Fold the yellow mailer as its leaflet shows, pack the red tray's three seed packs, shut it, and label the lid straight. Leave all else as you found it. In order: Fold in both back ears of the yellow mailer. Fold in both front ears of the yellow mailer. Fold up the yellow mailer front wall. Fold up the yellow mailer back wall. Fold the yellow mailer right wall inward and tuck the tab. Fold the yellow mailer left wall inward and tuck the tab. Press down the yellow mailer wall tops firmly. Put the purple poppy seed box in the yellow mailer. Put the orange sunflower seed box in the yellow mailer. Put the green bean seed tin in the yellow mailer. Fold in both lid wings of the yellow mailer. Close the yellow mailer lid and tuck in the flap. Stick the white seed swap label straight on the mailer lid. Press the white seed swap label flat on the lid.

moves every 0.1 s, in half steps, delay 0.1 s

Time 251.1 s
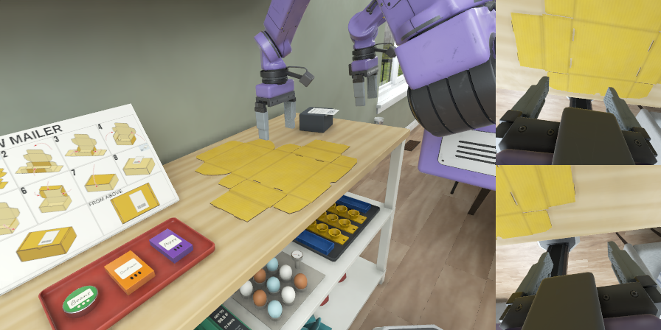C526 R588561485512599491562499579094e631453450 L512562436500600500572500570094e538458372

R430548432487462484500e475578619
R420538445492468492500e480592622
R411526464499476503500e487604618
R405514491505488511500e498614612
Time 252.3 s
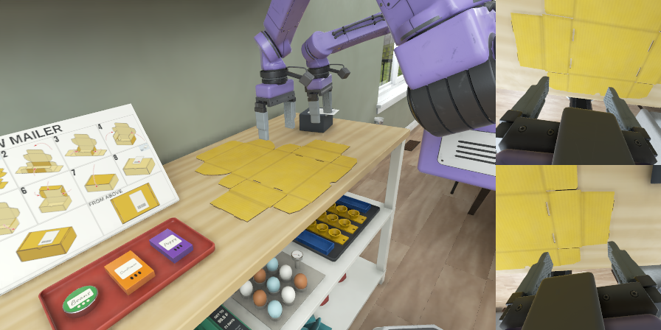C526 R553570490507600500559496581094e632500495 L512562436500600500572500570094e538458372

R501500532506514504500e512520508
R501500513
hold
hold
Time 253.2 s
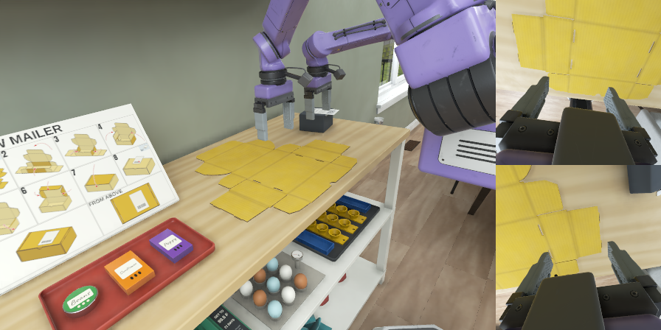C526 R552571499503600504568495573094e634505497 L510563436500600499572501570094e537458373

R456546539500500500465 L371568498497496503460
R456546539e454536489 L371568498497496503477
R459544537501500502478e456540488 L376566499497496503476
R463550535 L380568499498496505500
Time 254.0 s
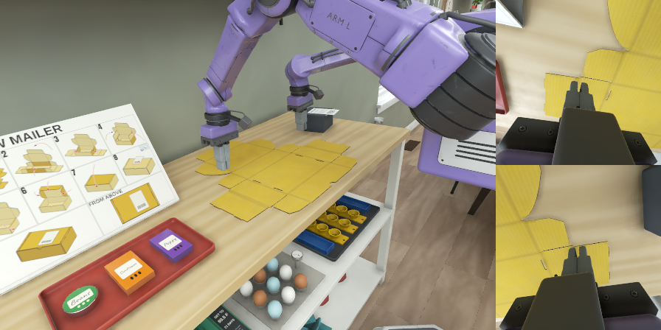C526 R539589511504600504568494573005e619516492 L472587436497600496568505573005e516482383

L488536498
hold
R502498499501500502495 L502500499500500500495
hold
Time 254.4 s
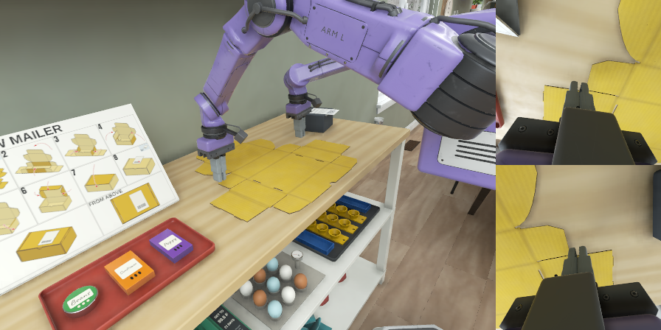C526 R539594511504600504568494573005e616520491 L469594436496600497568505573005e513488385

hold
hold
hold
hold
hold
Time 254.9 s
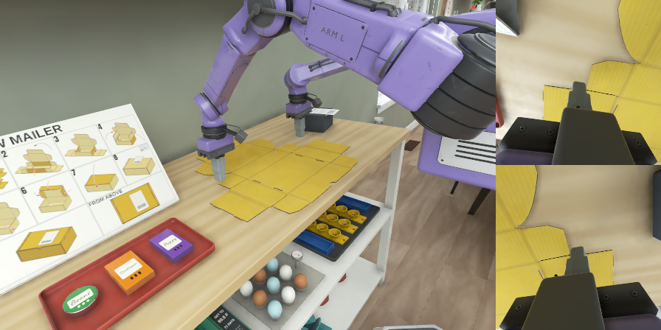C526 R539594511504600504568495573000e617520491 L469594436497600496568505573000e513489385

hold
Le481506482
Le465512463
Le451520447
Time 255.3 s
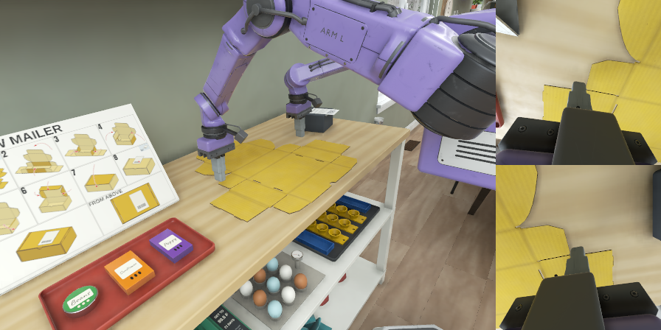C526 R539594512503600504568495573000e617520491 L469594436497600496568505573000e512489385

Le448528444
Le450534445
L500500500e454540448
Le456548447
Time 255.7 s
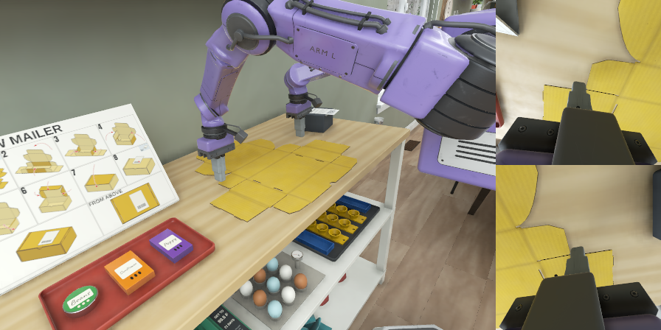C526 R539594511503600504568495573000e617520491 L469594436497600496568505573000e504493376

Le458556446
Le462562451
Le467566453
Le475560463
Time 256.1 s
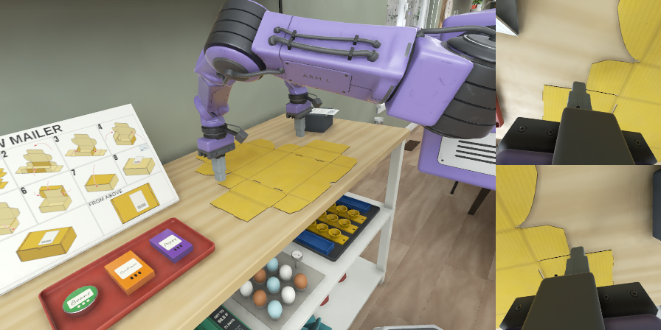C526 R539594511503600504568495573000e617520491 L469594436497600496568505573000e497501367

hold
hold
hold
L500500500
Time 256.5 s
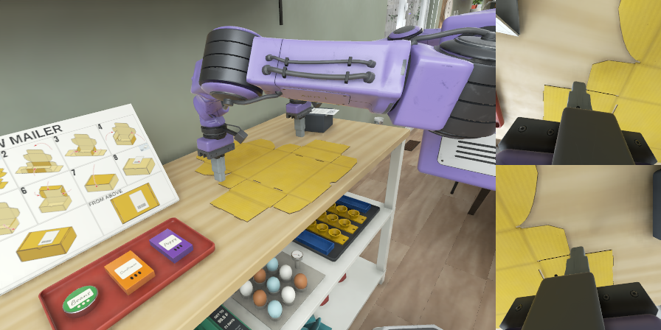C526 R539594511503600504568495573000e617520491 L469594436497600497568505573000e493509363

hold
hold
R500526500 L500526500
R500548500e496530495 L500548500
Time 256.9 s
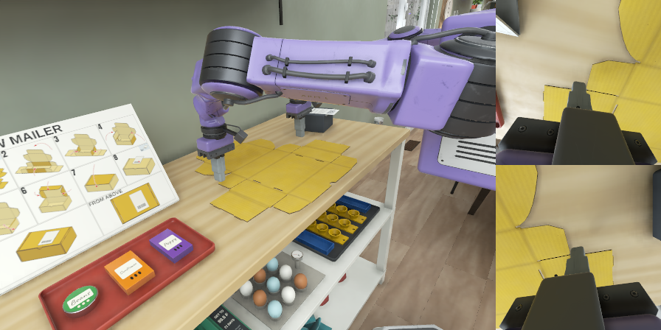C526 R539594511503600504568495573000e617520491 L469594436497600497568505573000e493509363

R500558500 L502558499
R498548501 L500546500
R500528500 L500526500
hold
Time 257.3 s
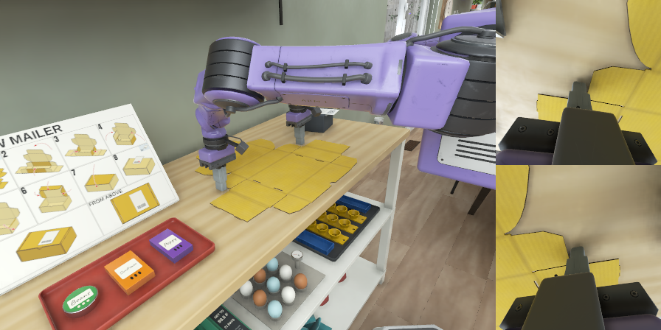C526 R538602511503600504568495573000e615525490 L469602436497600496568505573000e494513365

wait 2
R498506494 L503504503
R494504492 L508504508
R490504487 L511502511
R487502484 L513500514500500500500
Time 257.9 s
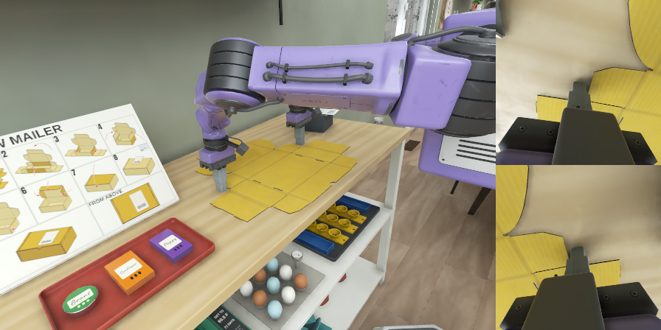C526 R538602511503600505568494573000e615525490 L469602436496600496568505573000e494513365

R488498488 L509496511
R492490492 L505490507
R496482495 L503480503
R495472493 L506474504e498492496
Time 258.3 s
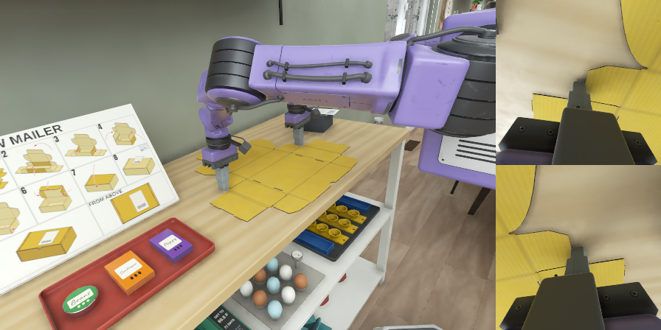C526 R537602510504600505568494573000e614524489 L470602438496600496568506573000e494512367

R494466492 L508466508e499490494
R492464491 L508464509
R490464487 L512464512
R491470489 L511470511
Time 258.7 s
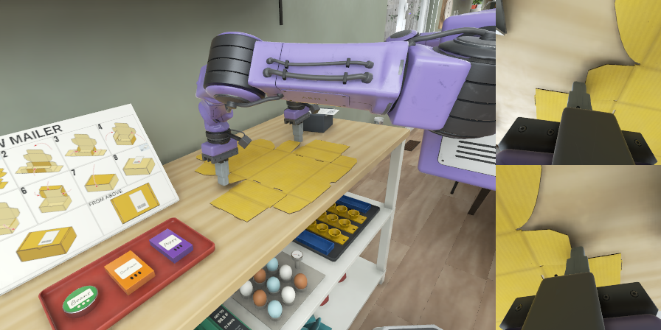C526 R536597509504600505568494573000e614522490 L471597438496600496568506573000e494511366

R503492503497498503500 L498490496503500497500
R516516517495498504500 L485516485505500496500
R517540519493500505500 L483540481507500495500
R508550509492500506500e515534504 L490550491507500495500
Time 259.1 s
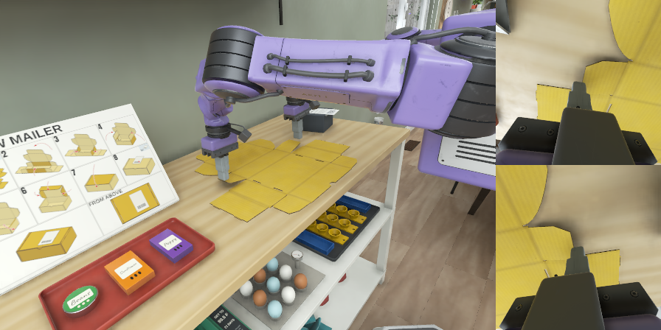C526 R537595509503600504567495574000e615521490 L471595438497600497568504573000e494509365

R497540497 L503538503507500495500
R492520491497500503500 L508522509
R492502491499500503500 L509502511
R494494492499500503500 L507494506502500499500
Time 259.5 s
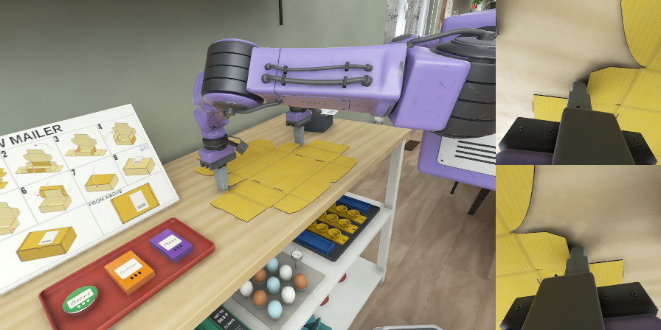C526 R537602510500600500567500574000e616525491 L470602437500600500568500574000e493513364

R495488493494500507500 L507486506507500495500
R494482492489500509500 L508480508511500489500
R491472489483500516500 L511472511517500484500
R486466482476500521500 L513466516522500480500e491508463
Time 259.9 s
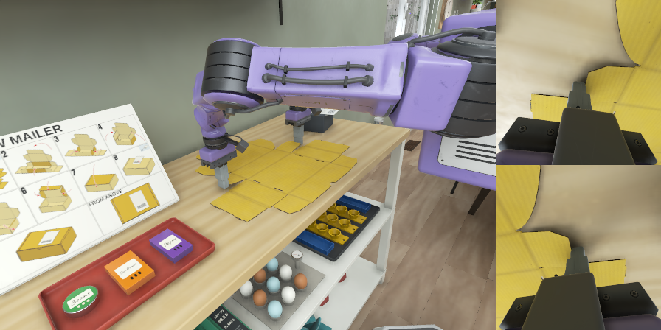C526 R536600510498600498568503574000e617525491 L471600438502600503568497574000e493513363

R479460476472500525500 L520462522528500475500
R474458470471498528500 L527460528529500472500
R466458460474498522500 L535460537525500476500
R458464453 L541462546
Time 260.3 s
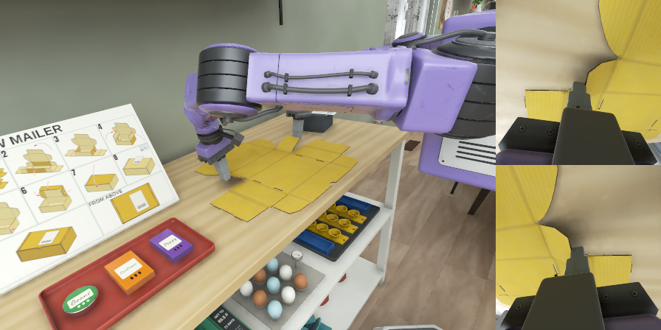C526 R534593506483597482566524572000e622524494 L474593441517597518566475571000e491514356

R455470452492500506500 L544468551508500494500
R455476450e468496485 L544476551
R455488450e466502482 L547490549
R455502450e465508478 L547502549
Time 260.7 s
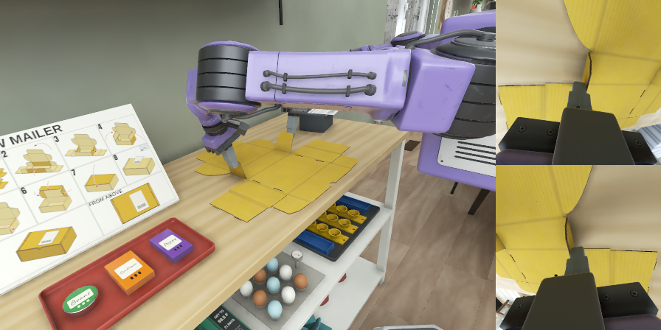C526 R527589499479595477564531570000e619523493 L480589448521595523565469570000e492512359

R455516452 L545516548
R459528454 L539528546e512516543
R465540458502500499500 L536540539498500501500e512526538
R471546467504500498500 L531546532497500503500e513526540
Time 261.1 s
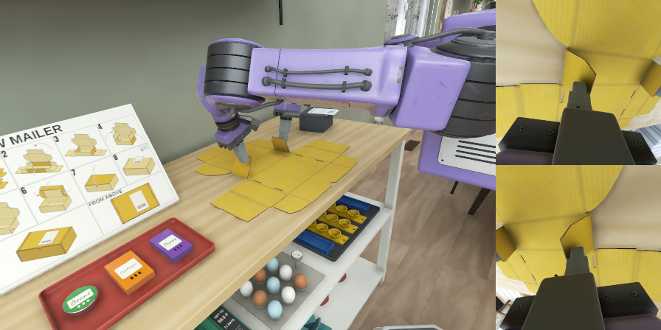C526 R519590491479595477564531570000e612525489 L488590457521595523565469570000e494513366

R479546476507500495500 L523546523493500505500
R485542485509500492500 L514542518491500508500
R492532491509500492500 L508532509491500508500
R495522493510500493500 L504522505492500508500
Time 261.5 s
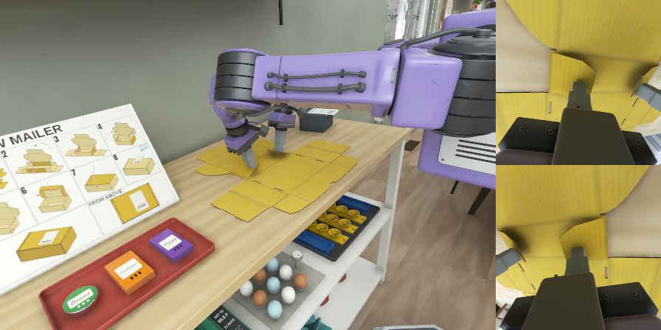C526 R515598486482596480565527571000e606528484 L492598461518596520565473571000e496516373

R498512496 L503512501
R499502498 L500500500497500503500
R503474501503500497500 L499474498495500504500
R504442505506500493500e502470506 L496442495493500505500
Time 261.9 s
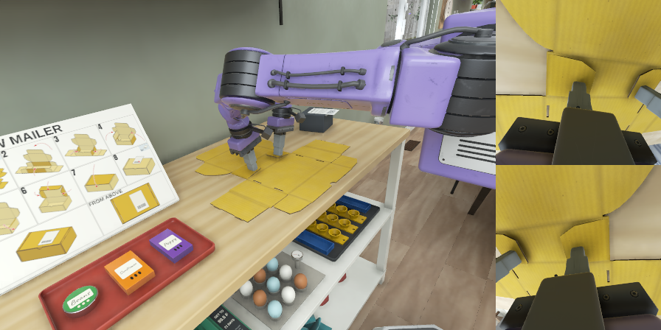C526 R515600486485598485566522572000e604528482 L493600462515598516566478572000e498517376

R506412508509500490500 L493412494492500508500
R515404504509500490500 L497404484491500508500
R551422493511500491500 L513422449489500509500e492438460
R591452485511500491500e578448556 L524450409489500509500e480442428
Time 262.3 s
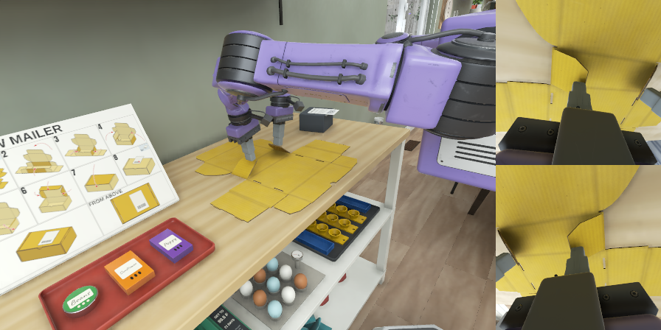C526 R516589487489599489567516573000e604521483 L492589461511599512567484573000e498509375

R624480499511500491500e604460566 L513480377489500509500e474454403
R635498525509500490500e610476560 L490498365489500509500e474470394
R632510555509500490500e608486550 L460510365489500509500e479486394
R626520572507500491500e604494540 L442520368490500507500e482498397
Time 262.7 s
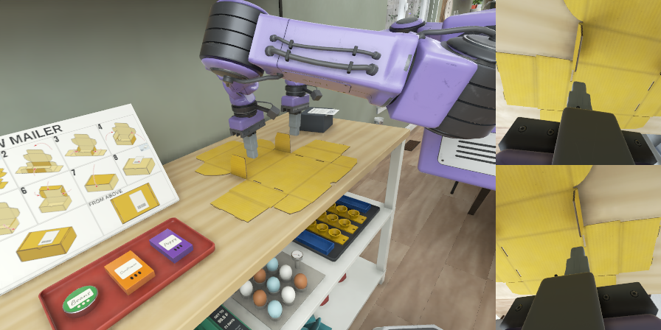C526 R533582486494600495567508574000e619513492 L494582444505600507568492573000e495501361

R621524581507500491500e601500533 L430524371490500507500e487506399
R620524583507500491500e600504525 L427524370490500507500e492512399
R620526582509500490500e596508520 L430526371490500507500e498518403
R614530578507500491500e588512512 L436532380490500507500e501522410
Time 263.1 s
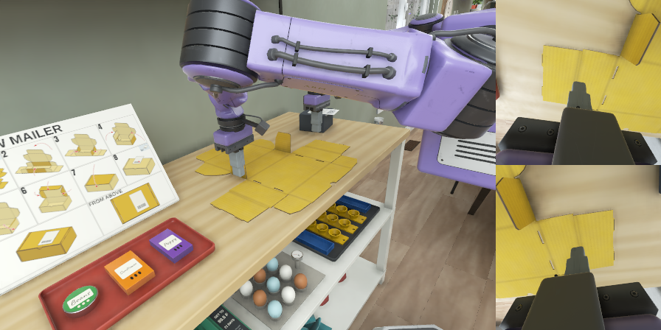C526 R553586499499600500568501574000e636513498 L483586422500600501568499574000e492501343

R589550560506500493500e562522508 L449552406492500506500
R559564542504500494500 L464566437
R530558520 L481558467
hold
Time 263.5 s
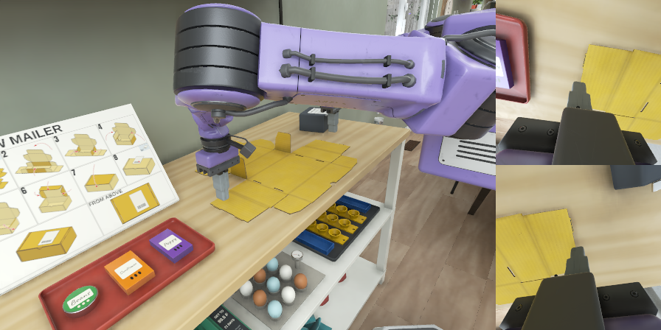C526 R569593509503600503567496574000e648516500 L474593405497600497568504574000e492505332

R503510503
hold
hold
hold
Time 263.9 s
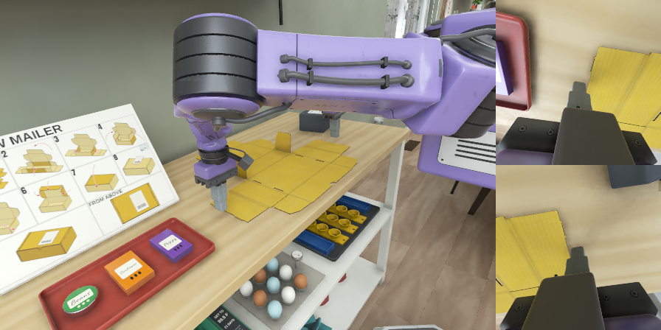C526 R571597511504600504567495574000e649517500 L472597403497600497568505574000e491506331

R499518498 L500516500
R499532498 L501532497
R501536497 L503536497
R499528498 L502528499
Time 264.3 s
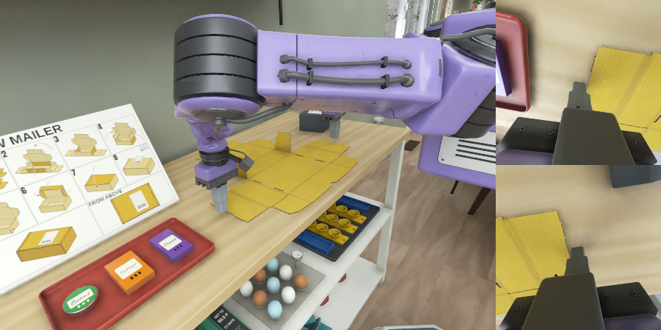C526 R571599510504600504567495574000e648518500 L473599403497600497568505574000e491507332

R496516495 L505516502
R492506492 L508506508
R490502487 L512502512
R487502486 L513500514
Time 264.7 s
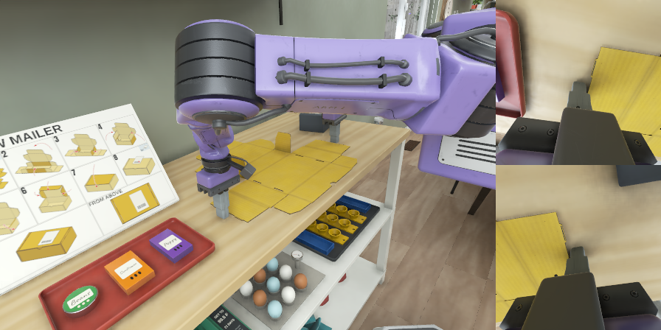C526 R571602510504600504567494574000e647519500 L473602403497600496568505574000e491508333

R491496489 L508496509
R493490494 L505490507e500504496
R495482493 L502480506e501498493
R494472492 L505472507e502494495
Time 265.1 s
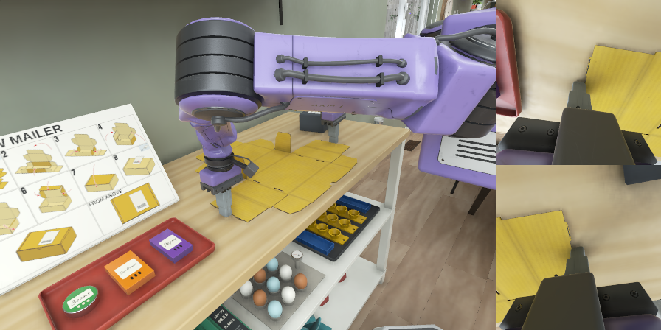C526 R570602509504600504567494574000e646518500 L474602405496600496568505574000e491507334

R491462489 L508462509e503486497
R487456486 L514456513e504482498
R482452479 L519452518e504482498
R478454474 L521452524e503482503
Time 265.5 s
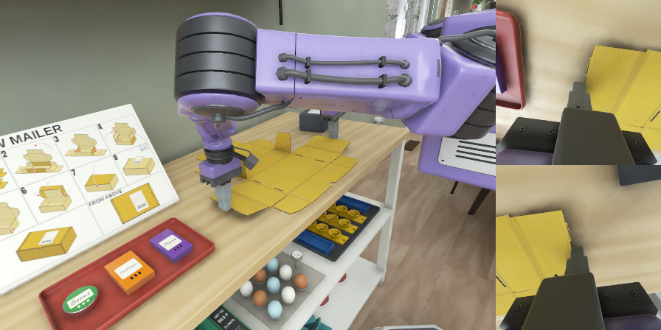C526 R569597508505600505568493573000e646516500 L475597405496600496567506574000e491506333

R475458472 L524458527502500499500
R478468474 L522468526
R496496495e509504501 L502496506
R518524521e523520503 L481524480
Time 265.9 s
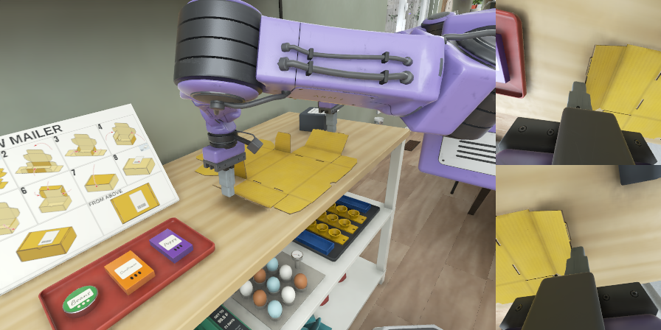C526 R566589505505600505568493573000e644513499 L478589409496600496567506574000e492502334

R534534538 L464534461
R539522536 L468524455
R550500496 L509500450
R558486447 L559486449
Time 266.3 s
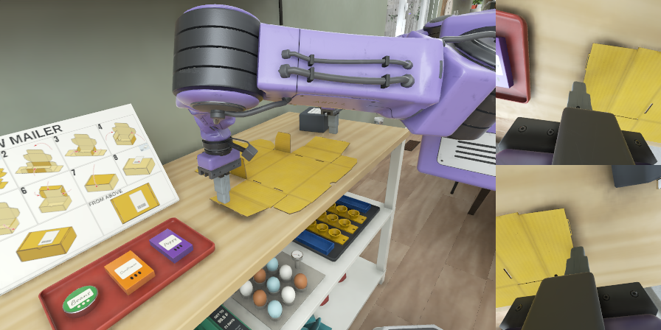C526 R570593509504600504567494574000e648515500 L474593404496600496567505574000e492505331

R552482404e556490498 L602482459e515504437
R541486382 L621486472
R525496376 L625496488
R511506382 L618506502
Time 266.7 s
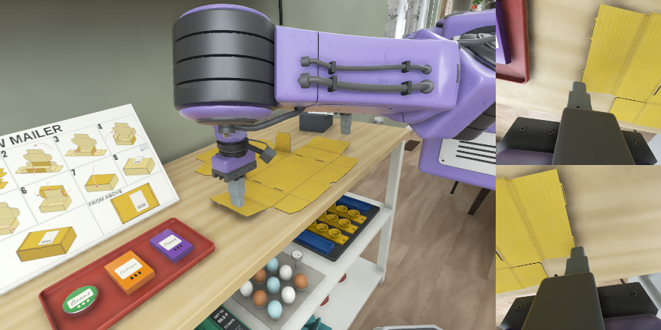C526 R579590495503600504567495574000e657513499 L489590397496600497567505574000e494505320

R488528401 L596528522
R472544425e442516503 L570544537
R470542456 L539542536
hold
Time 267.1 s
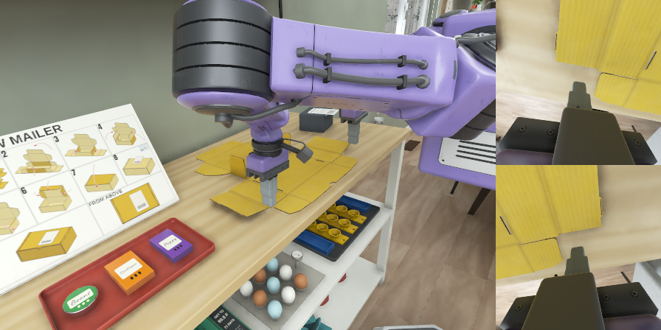C526 R578594480504600504567494574000e652513500 L504594399496600496567506574000e493503326

hold
L502500499
hold
hold
